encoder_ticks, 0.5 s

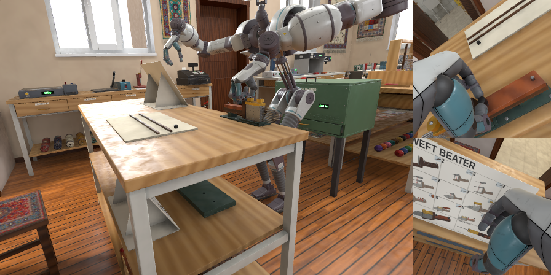R joints 96 75 -51 122 -95 87 -132, 597 -334 1094, -26 16 -95, 96 0 -27, 50, tips 21 23 153, 30 93 155, 6 93 155. L joints 42 94 -32 125 51 -48 58, 584 478 889, -1 0 -100, -99 -12 1, 3, tips 24 -41 133, 27 -73 135, 9 -55 83. Torso joints 427. Camera 1108 1272 1034, -39 -88 -29, -91 42 -4
3145,2899,1467,3432,963,3041,549,50,21,23,153,30,93,155,6,93,155,2524,3118,1679,3465,2624,1504,2703,3,24,-41,133,27,-73,135,9,-55,83,427

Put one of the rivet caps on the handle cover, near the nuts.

3145,2899,1467,3432,963,3041,550,51,21,22,153,30,94,155,6,93,155,2520,3112,1677,3460,2619,1510,2697,0,25,-44,132,28,-70,134,9,-55,83,427
